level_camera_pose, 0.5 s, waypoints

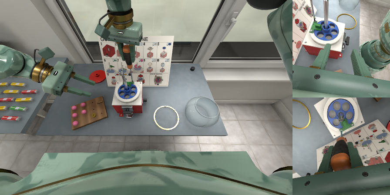R -72 260 338, -1 100 0, -97 -1 25, 29. L -228 321 230, 80 60 -1, -1 0 -100, 46. Base. Head 0 60. Camera 556, 0 86 50, 100 0 0
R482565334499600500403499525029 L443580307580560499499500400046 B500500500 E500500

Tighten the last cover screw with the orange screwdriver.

R482564335499600501430500428019
